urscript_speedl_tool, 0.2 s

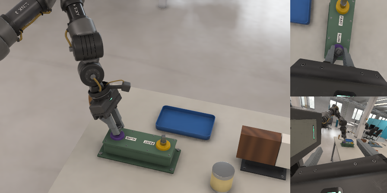R -495 726 682, 48 7 87, 80 -43 -41, 110. L -53 995 1151, 39 91 -15, -37 0 -93, 25. Base. Camera 1086, 2 60 80, 100 -3 0

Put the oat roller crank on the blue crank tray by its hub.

speedl(in_tool([0.000, 0.000, 0.000, 0.00, 0.00, 0.00]), a=5) # right
rq_move(0) # right
speedl(in_tool([0.012, -0.001, -0.026, 0.00, -0.04, 0.00]), a=5) # left
rq_move(255) # left
set_base([0.000, 0.000, 0.00])
